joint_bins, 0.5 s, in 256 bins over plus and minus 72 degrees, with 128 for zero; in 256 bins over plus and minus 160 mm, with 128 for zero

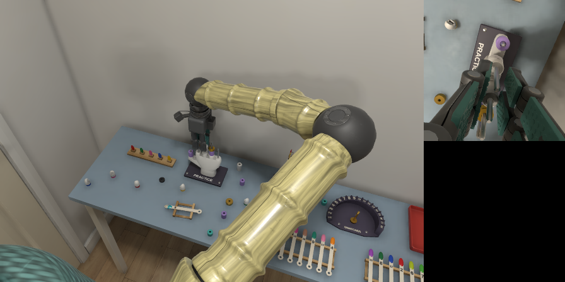R joints 119 44 50 104 -73 -68 -25, 745 -242 948, 0 0 -100, 96 -26 0, 18. Torso joints 631. Base. Camera -42 -338 1824, 67 5 -74, 8 -100 0

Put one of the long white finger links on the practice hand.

127 128 129 128 127 127 128 75 128 128 128 128
